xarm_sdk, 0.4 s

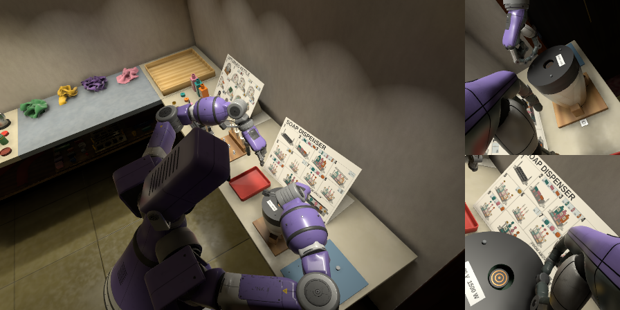R 504 -62 222, 0 0 -100, 87 49 0, 4, tips 18 33 106, 19 60 108, 6 44 64, -10 42 58. L 483 184 260, 0 0 -100, -18 98 0, 45, tips 15 -6 124, 15 -88 125, 7 -44 74, -10 -40 66. Base. Camera 105 -502 1151, 26 63 -74, 87 -48 -11
right.set_servo_cartesian([504.3, -62.1, 221.9, -179.9, 0.0, 119.7])
right.set_gripper_position(35)
right.move_thumb(17.8, 33.1, 106.0)
right.move_index(18.7, 59.7, 107.5)
right.move_middle(6.2, 44.3, 64.1)
right.move_ring(-9.8, 41.6, 57.7)
left.set_servo_cartesian([483.3, 183.6, 260.4, -179.9, 0.3, -169.9])
left.set_gripper_position(395)
left.move_thumb(15.3, -6.1, 124.5)
left.move_index(15.3, -87.8, 125.4)
left.move_middle(6.5, -43.5, 74.0)
left.move_ring(-10.2, -40.4, 66.2)
base.move(0.0, 0.0, 0.0)

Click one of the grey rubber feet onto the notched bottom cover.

right.set_servo_cartesian([477.4, 17.7, 208.9, -180.0, 0.0, 119.7])
right.set_gripper_position(0)
right.move_thumb(18.3, 35.5, 104.8)
right.move_index(19.1, 57.0, 105.9)
right.move_middle(6.2, 43.8, 64.5)
right.move_ring(-9.8, 41.1, 58.4)
left.set_servo_cartesian([483.4, 183.7, 261.0, -179.9, 0.3, -169.9])
left.set_gripper_position(398)
left.move_thumb(14.8, -5.2, 124.6)
left.move_middle(6.6, -43.1, 73.6)
left.move_ring(-10.2, -40.3, 65.5)
